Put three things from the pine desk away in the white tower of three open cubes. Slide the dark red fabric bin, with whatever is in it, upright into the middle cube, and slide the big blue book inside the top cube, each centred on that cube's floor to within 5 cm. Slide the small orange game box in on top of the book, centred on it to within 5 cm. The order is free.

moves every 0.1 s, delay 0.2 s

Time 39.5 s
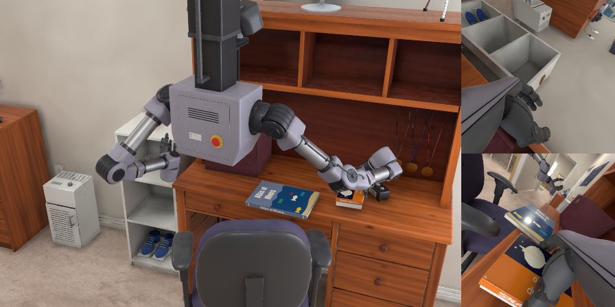C526 R627771712494600502407494536096t515483620i526606624m505603626r484604622l462595607e601720650 L423732769505432573529431434041t515481624i523425625m505425625r487424622l466424609e386714660

R473461500502501504500
R470461501502501504500t497523503i498475506m500479500
R468461501502501505500t497524503i498474506
R468461501502502506500
R468460501502502506500
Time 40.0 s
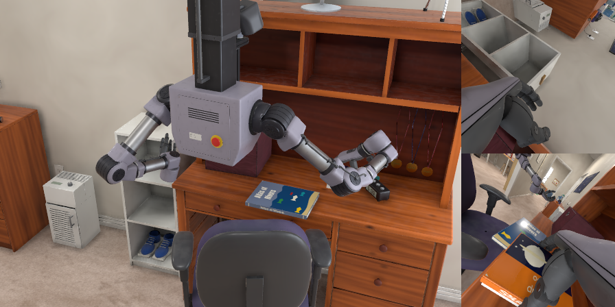C526 R615750712490599505408488537096t516485622i526609623m505605625r484605622l462596606e602719641 L423732769505432573529431434041t515481624i523425625m505425625r487424622l466424609e386714660

R469462501502501505500t496523502i498473506
R469462501502501505500i498474506
R469461501502502505500
R469461501502502505500t495522502i498472506m500477499
R468460501502501505500
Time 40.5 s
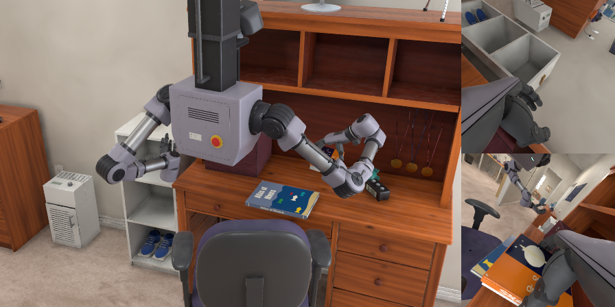C526 R597729713481598509410479538096t516485622i526610623m505606626r484606622l462596606e603717636 L423732769505432573529431434041t515481624i523425625m505425625r487424622l466424609e386714660

R469461501502501505500
R475469501502501505500t495521502i498472506
R487484500
hold
hold
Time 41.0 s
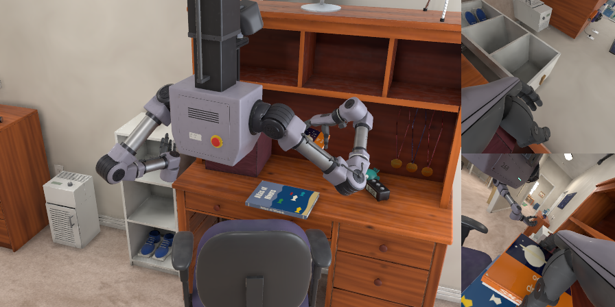C526 R580709714474596513413471540096t516485622i526610623m505606625r484607622l462596606e604716639 L423732769505432573529431434041t515481624i523425625m505425625r487424622l466424609e386714660

Rt495520502i498471506m500476500r502489503l499500500
hold
Ri498472506l499500500
B499499496
B496496487
Ri498471506r502488502l499499501 B492492477
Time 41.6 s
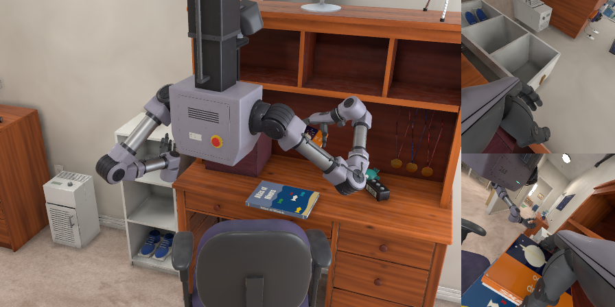C526 R579708713473595513413470540096t515485622i526609623m505606625r484607622l461597606e604716639 L423732769505432573529431434041t515481624i523425625m505425625r487424622l466424609e386714660

R501500499 B488488467
B485485459
B482482450
B480479443
B478477437
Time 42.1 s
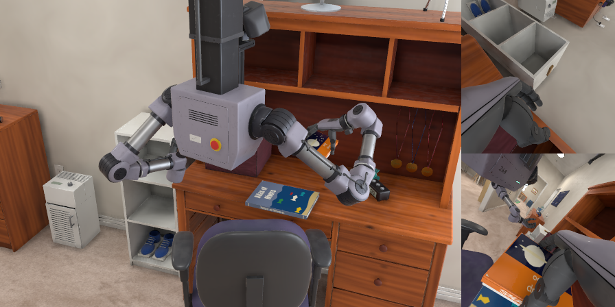C526 R587708695475595516418470550096t515485622i526609623m505606625r484607622l461597606e603716621 L437732768513432572521431431041t515481624i523425625m505425625r487424622l466424609e388714663

B475476430
B473475426
B472473423
B471472419
R500500499499500500500 B471472419
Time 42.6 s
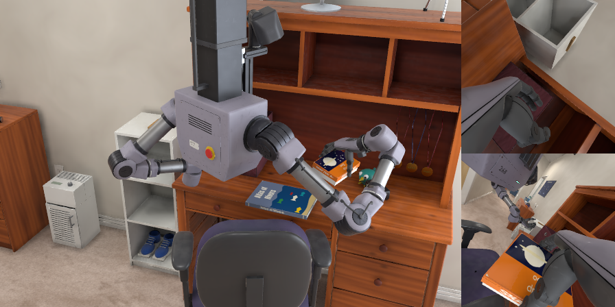C526 R595708650480595522434470569096t515485622i526609623m505606625r484607622l461597606e593716577 L469732758531432567503431428041t515481624i523425625m505425625r487424622l466424609e394714669

B471472420
B472473422
B472473423
Rt497521502i498471506r502488503l499499501 B474475428
B475476432
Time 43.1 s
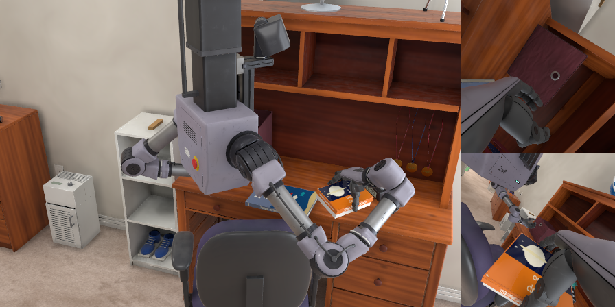C526 R589708596487595527458470586096t515485622i526609623m505606625r484607622l461597606e565716526 L502732737549432554481431430041t515481624i523425625m505425625r487424622l466424609e404714675

B478478438
Ri498471506r502488503l499500500 B481481446
Ri498472506r502488503l499500500 B484484453
Ri498471506r502488503l499500500 B487486461
Ri498471506r502488503l499500500 B490490471
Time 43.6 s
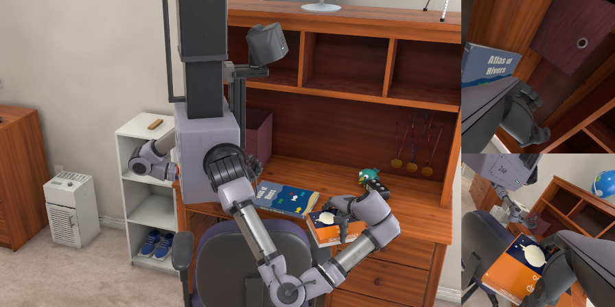C526 R574708557494596529479470593096t516485622i526609623m505606625r484607622l462596606e533716494 L521733714561432542466430437041t515481624i523425625m505425625r487424622l466424609e412714677

Ri498471506m501476500r502488502l499500500 B493493481
Ri498471506m501476500r502488502l499500500 B497497491
Rt496521502i498471506m501476500r502488502l499499500
Ri498471506m501476500r502488503l499499500 L501500501
Ri498471506m501476500r502488503l499499500
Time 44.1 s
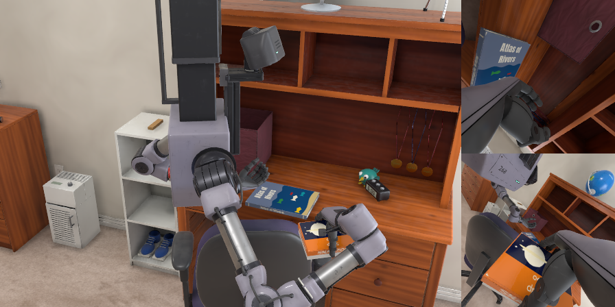C526 R566708544496596529486470595096t516485622i526609623m505606625r484607622l461597606e518716483 L527733706564432536461430440041t515481624i523425625m505425625r487424622l466424609e415714677

Ri498471506m501476500r503488503l499499500
Ri498471506m501476500r503488503l499499500
Ri498471506m501476500r503488503l499499500
Ri498471506m501476500r503488503l498500501
Ri498471506m501476500r503488502l498500501
Ri498471506m501476500r503488502l498499501
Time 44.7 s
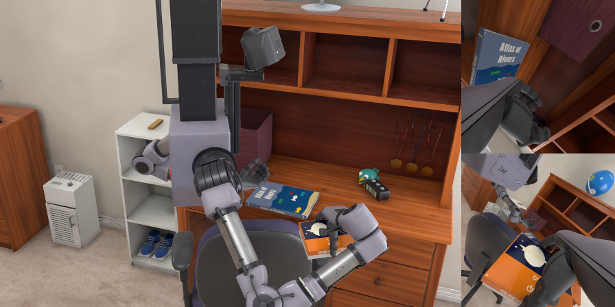C526 R567708545496596529486470595096t516485622i526609623m505606625r484607622l461597605e518716484 L527733706564432536461431440041t515481624i523425625m505425625r487424622l466424609e416714677

Ri498471506m501476500r503488502l499499501
Ri498471506m501476500r503488503l498499500 L499512499497497501500
Ri498471506m501476500r503488503l498500500 L497529496492492503500
Ri498471506m501476500r503488503l498501500 L498540491488489504500
Ri498471506m501475500r503488503l498501499 L500542486486489504500
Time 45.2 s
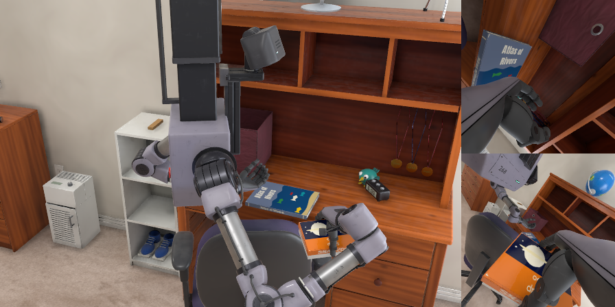C526 R567709545496596529486470594096t516485622i526609623m505606625r484607622l462596606e518716484 L527736706563434541464428441041t515481624i523425625m505425625r487424622l466424609e416715675

Ri498471506m501476500r503488503l498500500 L503540484486491504500
Ri498471506m501476500r503488502l498501499 L505539481486492503500
Ri498471506m501475500r503488502l498501499 L508540480486492502500
Ri498471506m501475500r503488502l498501500 L512542481485491502500
Ri498470506m501475500r503488503l498501499 L516542487486490502500
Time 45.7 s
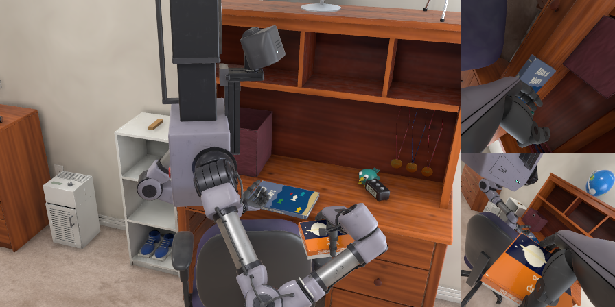C526 R567709545496596529486471595096t516485622i526609623m505606625r484606622l462596606e518716484 L527759699557452567479413456041t515481624i523425625m505425625r487424622l466424609e423726650

Ri498470506m501476500r503488503l498501499 L520542493487489501500
Ri498471506m501476500r503488503l498500500 L522541496488488502500
Ri498471506m501476500r503488502l498499500 L523539495488488503500
Ri498471506m501476500r503488502l498499501 L516527496491492502500
Ri498470506m501476500r503488502l498499500 L506510498
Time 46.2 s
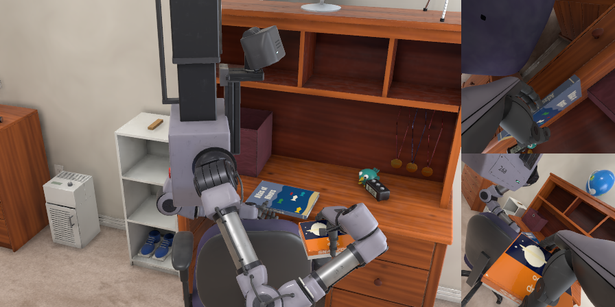C526 R567708545496596529486471595096t515485622i526609623m505606625r484607622l461598605e518716484 L536783694542472586489404474041t515481624i523425625m505425625r487424622l466424609e440737641

Ri498470506m501476500r503488503l498499500
Ri498470506m501476500r503488503l498499500
Ri498470506m501476500r503488503l498499501 Li500501500m500501500r500501500l500501500
Ri498470506m501476500r503488503l498499501 L503500506t500498500r500503500l501503500
Ri498470506m501476500r503488502l498499501 L506500513t501491499i500505499m500502499
